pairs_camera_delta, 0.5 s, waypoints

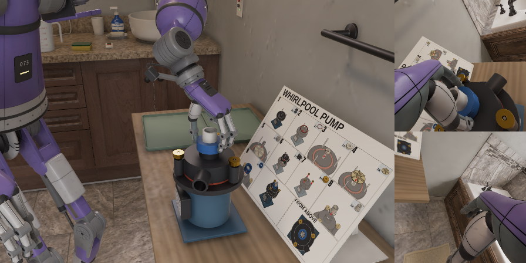R -289 150 525, 0 89 45, 89 21 -40, 96, tips 15 -12 123, 21 106 124, 4 106 125, -13 107 122. L 27 23 788, 0 89 46, -85 -25 47, 53, tips 15 -13 124, 24 -80 126, 6 -80 125, -10 -43 56. Base. Camera 596, 1 -89 -45

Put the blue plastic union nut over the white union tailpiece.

R: position x=+0 y=+1 z=+0 rotation rx=+0.0 ry=+0.0 rz=+0.1 | L: position x=-1 y=+0 z=+2 rotation rx=-0.5 ry=+31.6 rz=+16.3 grip=-15 thumb thumb_x=+0 thumb_y=-11 thumb_z=-1 index index_x=+0 index_y=+7 index_z=-1 middle middle_x=+0 middle_y=+8 middle_z=-2 ring ring_x=+0 ring_y=+1 ring_z=+0 | base forward=+0 left=+0 turn_left=+0.0
